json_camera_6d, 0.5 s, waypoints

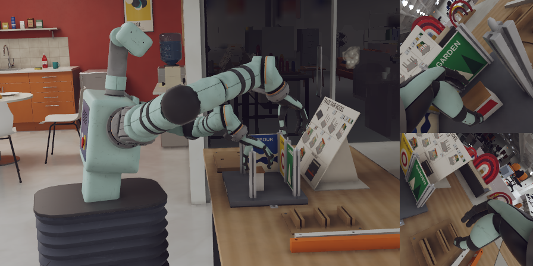R 256 -5 1435, 3 98 20, 91 -11 39, 31, tips 10 18 104, 18 61 105, 3 62 106. L 193 112 1708, 9 98 18, -100 10 -1, 61, tips 9 -3 104, 18 -77 105, 3 -77 105. Base. Camera 1413, -3 -98 -20
{"right": {"position": [0.256, -0.005, 1.435], "rotation": [-0.409, -0.173, 0.896, 0.912, -0.112, 0.394], "gripper": 0.031, "thumb": [0.010, 0.018, 0.104], "index": [0.018, 0.061, 0.105], "middle": [0.003, 0.062, 0.106]}, "left": {"position": [0.193, 0.112, 1.708], "rotation": [0.029, 0.179, -0.983, -0.995, 0.098, -0.012], "gripper": 0.061, "thumb": [0.009, -0.003, 0.104], "index": [0.018, -0.077, 0.105], "middle": [0.003, -0.077, 0.105]}, "base": [0.000, 0.000, 0.000]}

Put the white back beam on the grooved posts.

{"right": {"position": [0.283, 0.035, 1.417], "rotation": [-0.070, -0.200, 0.977, 0.997, -0.045, 0.062], "gripper": 0.030, "thumb": [0.010, 0.018, 0.105], "index": [0.018, 0.061, 0.105], "middle": [0.003, 0.062, 0.105]}, "left": {"position": [0.178, 0.008, 1.722], "rotation": [0.030, 0.180, -0.983, -0.995, 0.097, -0.013], "gripper": 0.061, "thumb": [0.009, -0.003, 0.104], "index": [0.017, -0.077, 0.105], "middle": [0.003, -0.077, 0.105]}, "base": [0.000, 0.000, 0.000]}
